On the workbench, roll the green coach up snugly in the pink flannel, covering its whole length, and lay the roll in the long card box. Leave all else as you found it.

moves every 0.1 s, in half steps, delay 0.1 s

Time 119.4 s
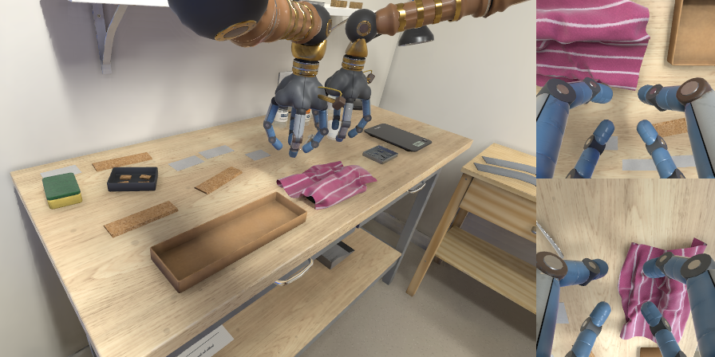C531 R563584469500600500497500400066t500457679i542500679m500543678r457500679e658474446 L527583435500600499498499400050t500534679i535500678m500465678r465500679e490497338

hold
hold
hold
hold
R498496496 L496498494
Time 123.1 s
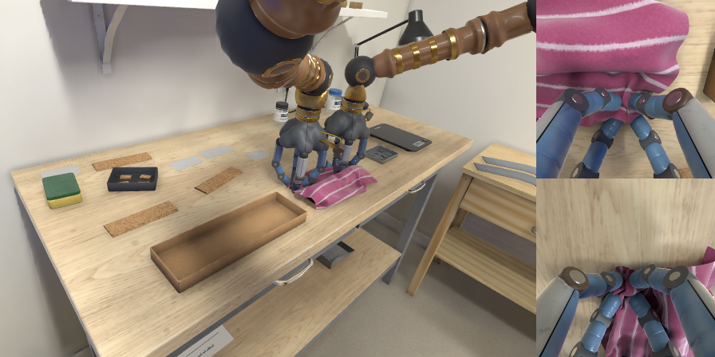C531 R567609461500600500497500400018t500482679i521500678m500519678r479499678e657490440 L533609435499600500497500400018t500518678i519500678m500481679r479500678e503506340

R502502490t500505500i496500501m500496501 L508502494t500496501i496500501m500505500r503500501
Rt500505500i496501500m500496500r504500500 Lt500496500i496500500m500505500r504500500
Rt500506500i494501500m501495500r505500500 Lt500495500i495500500m500506500r505500500
R502504494t500506499i494501500m501495500r505500500 Lt500495500i495501500m500506499r505500500
Rt500501498i499500499m501494499r506500499 L502504494t500498500i494501500m500507499r505500500
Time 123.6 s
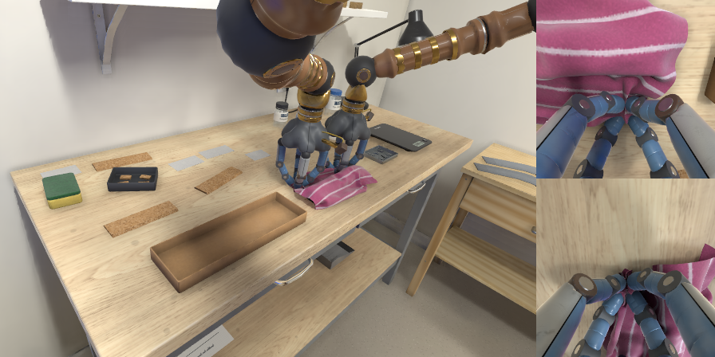C531 R567609460500600500497500400008t500487681i516500680m499515680r483500680e657490440 L534609435499600500497500400008t500513680i514499680m500486680r484500679e503506340

Rt500501498m501492499r502500499 Lt500499498i498501498m500503498r507500499
Rt500507497i493500497m501494497r506500497 L504506494t500499498i498501498r508500499
Rt500511496i488500495m500491494r510501495 Lt500494497i493500496m500508496r505500497
R502504498 Lt500491496i488500494m500513494r508500494
R500500498e490496504 L502500496500502498500t500490496i487500495r509500494
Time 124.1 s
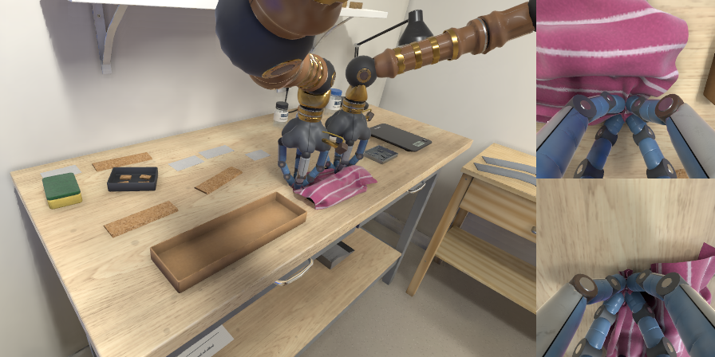C531 R567609459500600500497500400006t500487680i515501680m499513680r484500680e658490440 L534609434499600500497500400008t500513680i514499680m500486681r486500680e503506340

R498492500 L500490496
R490474508 L496474500i488501494
R484454513 L492456504
R480446515 L488448504e486474510
R481448517 L488448502e486474512
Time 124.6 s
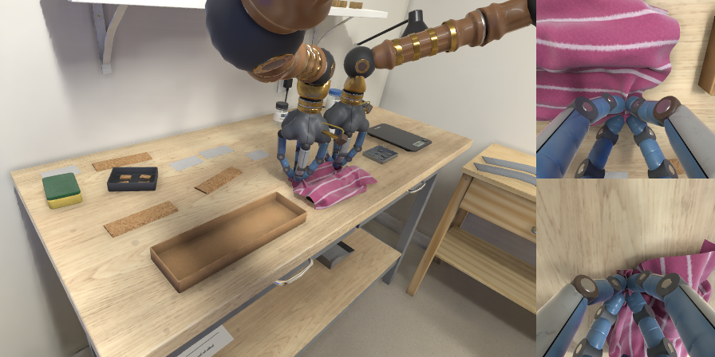C531 R565603462500600500497500400006t500488680i515501680m499513680r485501680e657487442 L533603436500600500496500400007t500512680i513499681m500486681r486500680e500505339

R481452517 L490450504e490476512
R485456517 L490456504
R490466510 L494466504
R494478504 L496478502
R496488502 L500488498
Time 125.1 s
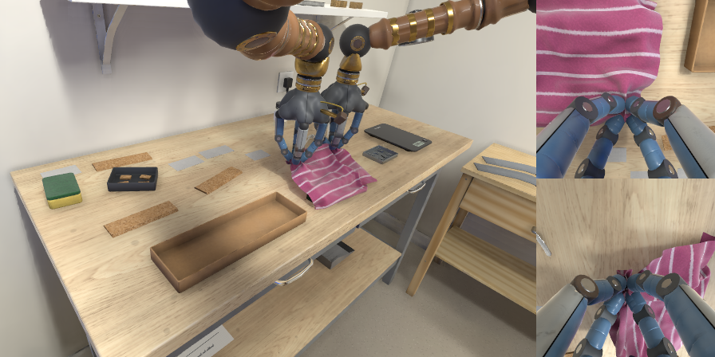C531 R560592466500600500497500400006t500488680i515501680m499513680r485501680e655480445 L531591437500600500496500400006t500512680i513499681m500486681r486500680e495499340

hold
hold
L500500496
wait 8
R498496498 L498496498
R496494502 L496496500
R492492506 L492492504
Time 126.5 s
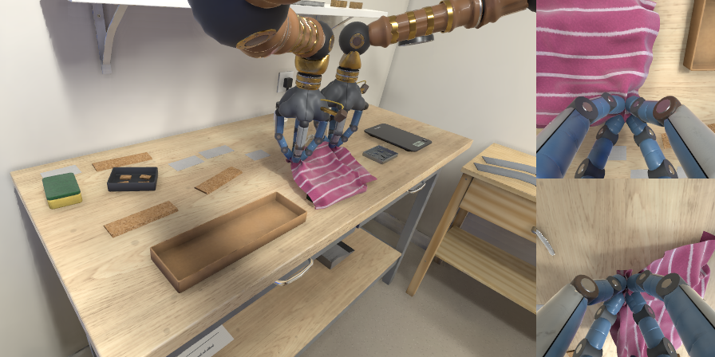C531 R560591467500600500497500400006t500488680i515501680m499513680r485501680e654480445 L530591438500600500496500400006t500512680i513499681m500486681r486500680e495499341

R488490510 L488490508
R486490512 L486490508
R488490512 L488490508
R490492506 L490490506
R494494502 L494494502
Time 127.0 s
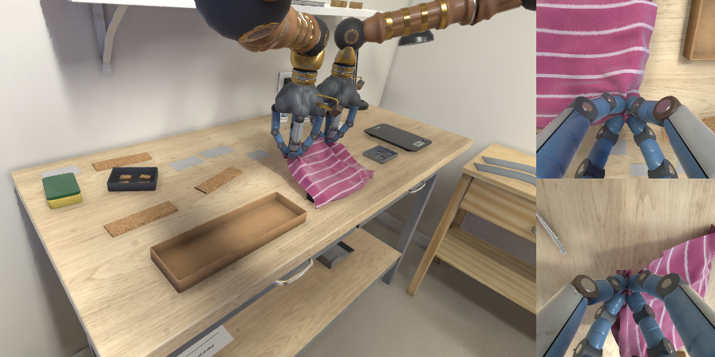C531 R557589471500600500497500400006t500488680i515501680m499513680r485501680e651479446 L528589440500600500496500400006t500512680i513499681m500486681r486500680e496497342

L498496498
hold
hold
hold
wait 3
R500502496t500510495i488499494m501488494r511499494 L500502494t500490495i486501493m500514493r511500494
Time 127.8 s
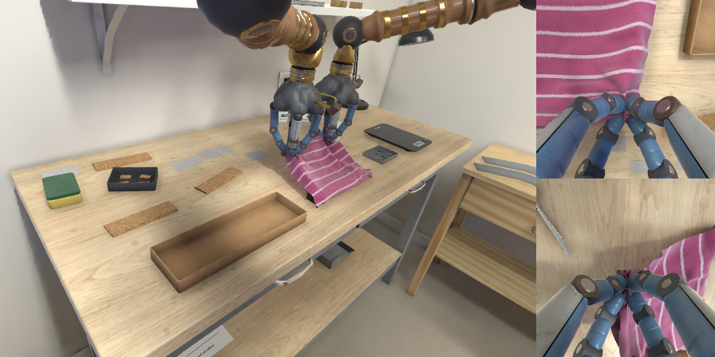C531 R556588471500600500497500400006t500488680i515501680m499513680r485501680e650479446 L527588441500600500496500400006t500512680i513499681m500486681r486500680e496496343

R502508496t500511493i486499492m501486492r514499492 L500510494t500489494i484501491m500517491r514500492
R504518494t500512494i485499492 L502520494
R504528494e488514496 L504528494
R506534492 L506534492t500488494i483501491
R506534490t500511494i486498492 L506536492t500489494i484501491
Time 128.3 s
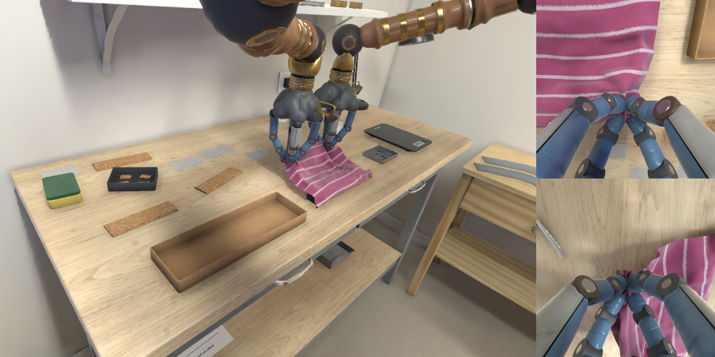C531 R557594471500600500497500400005t500488680i514502680m499513680r485501679e650481446 L527594441500600500496500400006t500512680i513499681m500487681r486500680e498498343

R506530492t500504496i493498495m501493495r507499495 L504530492t500496496i491501494m500509494r507500495
R504520494t500492498i505498498m501506498r495499498 L502520492t500508498i506501497m500495497r494500498
R502510496t500483498i514498499m501515499r487499499 L500510494t500517499i515501498m500485498r485500499
Rt500483500i516499501m501517501r485500501 Lt500517500i517500500m501483500r484500501
Ri512500501m500512501r489500501 L500498496t500510500
